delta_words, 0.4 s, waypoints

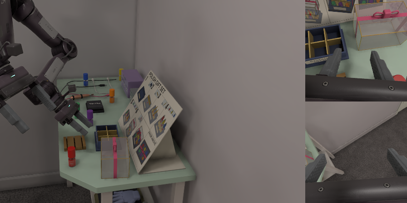R -256 373 693, 66 73 -16, -24 0 -97, 110. L -219 627 1085, 74 66 -7, -10 0 -100, 52. Base. Camera 741, 2 42 91, 100 -6 0

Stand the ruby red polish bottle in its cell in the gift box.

R right 0 tipaway 0 L left 63 down 9 near 79 cw 15 tipright 1
